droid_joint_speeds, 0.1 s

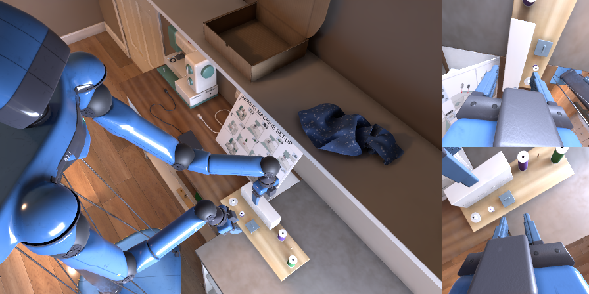R joints -29 3 104 -9 -79 17, 518 -14 912, 50 10 -86, 19 -98 0, 36. L joints -11 38 58 0 -96 -48, 641 105 912, 0 0 -100, -86 -51 0, 70. Torso joints 737. Base. Camera 425 -552 2168, 4 59 -81, 100 -6 0

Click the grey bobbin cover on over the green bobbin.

[0.00, -0.01, 0.01, 0.00, 0.00, 0.00, 0.62, 0.03, -0.03, -0.30, 0.00, 0.34, -0.03, 0.25, 0.000, 0.000, 0.000, 0.00]
